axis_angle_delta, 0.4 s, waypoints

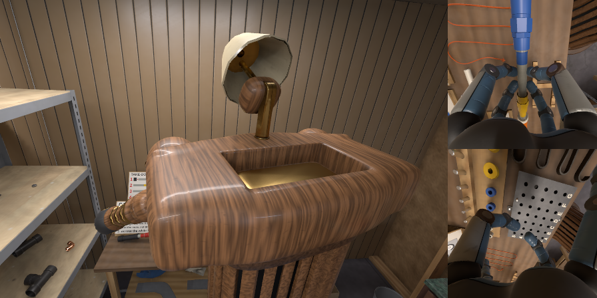R 480 -438 168, 0 1 -100, -70 72 1, 19, tips 0 -19 163, 146 0 157, 0 19 163, -145 0 157. L 583 109 125, -7 -21 -98, -89 -42 16, 29, tips 0 24 178, 24 -1 178, 1 -24 178, -25 0 178. Base. Camera -453 298 1127, 86 -33 -39, -33 -94 5

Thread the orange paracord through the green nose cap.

right position: 0.0 -0.1 0.0; rotation: -0.37 0.20 -0.91 0.6; gripper: 1.9; thumb: 0.0 0.0 0.0; index: 0.0 0.0 0.0; middle: 0.0 0.0 0.0; ring: 0.0 0.0 0.0
left position: 1.0 2.8 -5.4; rotation: 0.94 -0.34 0.00 7.4; gripper: 1.3; thumb: 0.1 -1.0 -0.5; index: -1.2 0.8 -0.5; middle: -0.6 1.2 -0.6; ring: 1.2 -0.6 -0.6
base: 0.0 0.1 0.0
